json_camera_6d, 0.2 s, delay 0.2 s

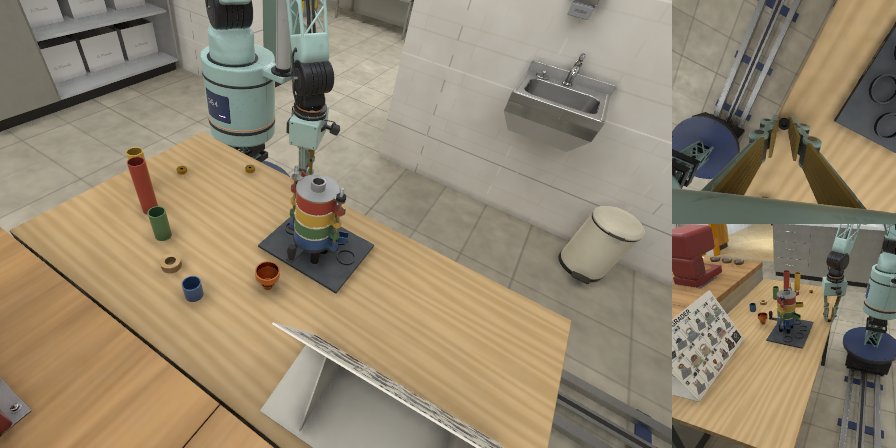R -98 -132 1189, -12 70 70, -23 67 -71, 21. Base. Camera 774, 11 -71 -70
{"arm": {"position": [-0.098, -0.132, 1.189], "rotation": [0.967, 0.240, -0.083, -0.227, 0.667, -0.709], "gripper": 0.021}, "base": [0.000, 0.000, 0.000]}

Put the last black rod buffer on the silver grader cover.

{"arm": {"position": [-0.093, -0.162, 1.129], "rotation": [0.967, 0.240, -0.084, -0.227, 0.667, -0.710], "gripper": 0.011}, "base": [0.000, 0.000, 0.000]}
